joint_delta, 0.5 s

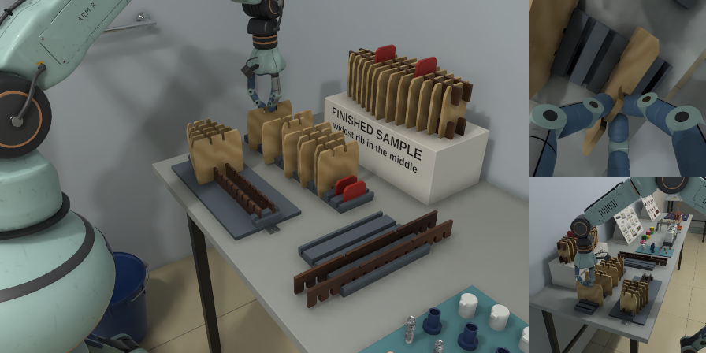R joints -6 44 72 -1 56 -68, 596 68 118, 0 0 -100, 26 97 0, 9, tips 0 -13 148, 10 6 147, -10 6 148. Torso joints 267. Base. Camera -194 -730 579, 59 62 -52, 70 -71 -5

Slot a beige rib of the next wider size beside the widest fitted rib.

R500500500500500500497t500521488i476486483m524485482
